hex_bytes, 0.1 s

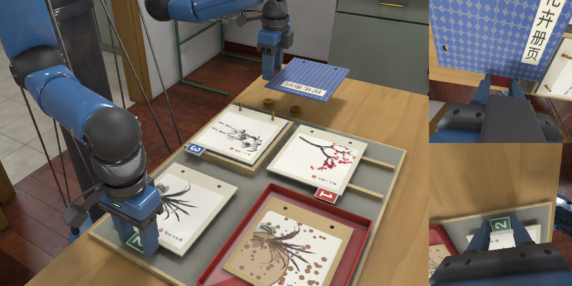R -150 526 432, 0 100 0, -84 0 54, 45. L 136 470 940, 0 100 0, -53 0 -85, 39. Base. Camera 558, -2 60 80, 100 4 0

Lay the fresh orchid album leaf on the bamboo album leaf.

8007FC7F9800800800F1D800800800800800800AFD800800800
